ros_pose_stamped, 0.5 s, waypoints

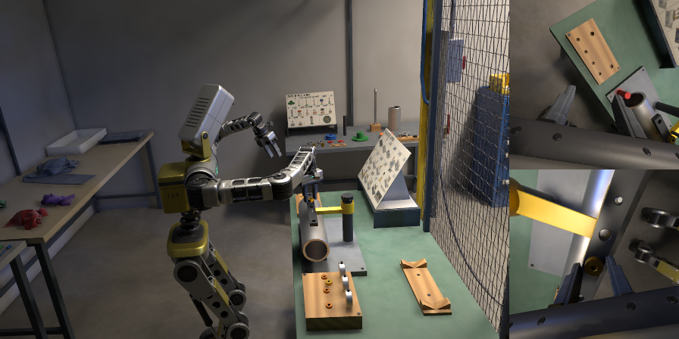R 495 -18 1007, 0 0 -100, -91 -42 -1, 37. L 392 340 1099, 41 0 -91, 55 -80 25, 56. Base. Camera 202 -1639 1775, 4 94 -35, 99 -8 -10
right_pose: {position: {x: 0.4946, y: -0.0177, z: 1.0068}, orientation: {x: -0.842, y: 0.539, z: -0.002, w: 0.002}}
right_gripper: {position: 0.0368}
left_pose: {position: {x: 0.3922, y: 0.3397, z: 1.0994}, orientation: {x: 0.927, y: 0.311, z: 0.198, w: 0.067}}
left_gripper: {position: 0.0559}
base: {forward: 0.0000, left: 0.0000, turn_left: 0.000}

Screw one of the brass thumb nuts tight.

right_pose: {position: {x: 0.4945, y: -0.0176, z: 1.0052}, orientation: {x: -0.999, y: 0.052, z: 0.000, w: 0.002}}
left_pose: {position: {x: 0.3920, y: 0.3398, z: 1.0993}, orientation: {x: 0.927, y: 0.311, z: 0.198, w: 0.067}}
base: {forward: 0.0001, left: -0.0001, turn_left: 0.000}
